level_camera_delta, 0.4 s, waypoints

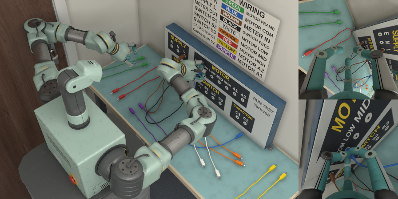R 193 1216 1246, 65 57 51, -44 82 -35, 1, tips 0 -2 140, 11 4 144, -11 3 144. L -115 1212 1343, 47 76 44, 55 -65 52, 30, tips 0 23 147, 20 -11 146, -20 -11 146. Base. Camera 1411, -2 75 67, 100 3 0

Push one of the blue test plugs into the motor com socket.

R496501495500501499504t500496501i501502500m498502500 L501501502500500500501t500500500i500500500m500500500 B500500500
